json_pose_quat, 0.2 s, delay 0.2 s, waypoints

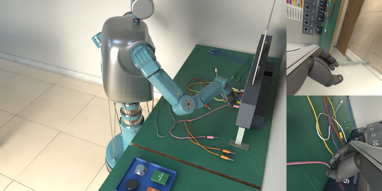R 591 -232 44, 29 -31 -91, 58 81 -9, 17, tips 14 30 124, 21 61 125, 4 64 125. L 203 574 109, 37 38 -85, -73 68 -1, 25, tips 15 -27 124, 21 -66 125, 4 -67 125. Base. Camera -120 -1368 1114, 12 78 -62, 98 -18 -4
{"right": {"position": [0.591, -0.232, 0.044], "rotation": [0.189, 0.291, 0.932, -0.107], "gripper": 0.017, "thumb": [0.014, 0.030, 0.124], "index": [0.021, 0.061, 0.125], "middle": [0.004, 0.064, 0.125]}, "left": {"position": [0.203, 0.574, 0.109], "rotation": [0.255, -0.385, 0.881, 0.107], "gripper": 0.025, "thumb": [0.015, -0.027, 0.124], "index": [0.021, -0.066, 0.125], "middle": [0.004, -0.067, 0.125]}, "base": [0.000, 0.000, 0.000]}

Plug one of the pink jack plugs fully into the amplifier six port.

{"right": {"position": [0.582, -0.225, 0.043], "rotation": [0.271, 0.297, 0.911, -0.089], "thumb": [0.015, 0.030, 0.124], "index": [0.021, 0.062, 0.125]}, "left": {"position": [0.204, 0.574, 0.108], "rotation": [0.254, -0.384, 0.881, 0.107], "index": [0.021, -0.067, 0.125]}}
